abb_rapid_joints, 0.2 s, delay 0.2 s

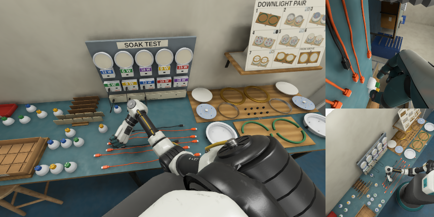R joints 22 0 81 65 -106 -153, 462 -25 70, 42 72 -56, -86 50 0, 14, tips 15 26 125, 15 67 125, 6 43 74, -10 40 66, -22 39 59. Torso joints 438. Base. Head -36 50. Camera 54 -51 717, 52 -38 -77, -59 -81 0
MoveAbsJ [21.6,-0.1,80.6,65.2,-105.8,-152.5], vmax, fine, tool0;
g_MoveTo 13.9;
Set_thumb [14.7,26.4,124.8];
Set_index [14.9,67.3,125.4];
Set_middle [6.5,43.2,74.4];
Set_ring [-9.8,40.3,65.6];
Set_little [-21.6,39.3,59.4];
Set_torso [438.3];
Set_base [0.0,0.0,0.0];
Set_head [-36.0,49.7];

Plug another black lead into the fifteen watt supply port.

MoveAbsJ [21.7,-0.6,80.5,64.6,-105.8,-152.5], vmax, fine, tool0;
Set_thumb [14.6,26.6,124.8];
Set_index [14.4,67.1,125.1];
Set_middle [6.4,43.3,74.6];
Set_ring [-9.9,40.2,65.5];
Set_little [-20.9,39.3,58.8];
Set_base [-23.5,-40.8,0.1];
